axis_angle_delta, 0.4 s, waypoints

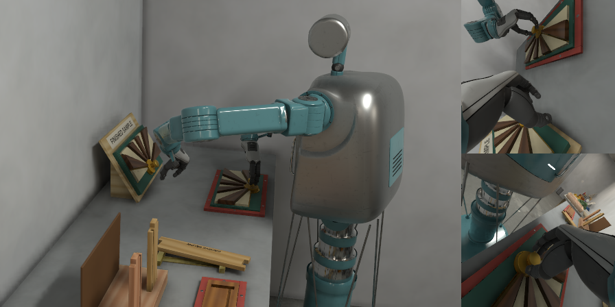R 351 -30 821, 0 -1 -100, -58 82 0, 34, tips 15 22 125, 24 71 126, 7 72 126. L 542 220 863, 48 -2 -88, 19 98 8, 26, tips 15 -18 124, 15 -75 126, 7 -44 74. Base. Camera -404 1533 1529, 45 -83 -34, -86 -50 7

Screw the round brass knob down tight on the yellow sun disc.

right position: 0.0 0.0 0.0; rotation: 0.06 -0.01 1.00 5.7; gripper: 0.9; thumb: 0.0 0.5 0.0; index: 0.0 -1.0 0.0; middle: 0.0 -1.0 -0.1
left position: 0.0 0.0 0.0; thumb: 0.0 0.0 0.0; index: 0.0 0.0 0.0; middle: 0.0 0.0 -0.1
base: 0.0 0.0 0.0
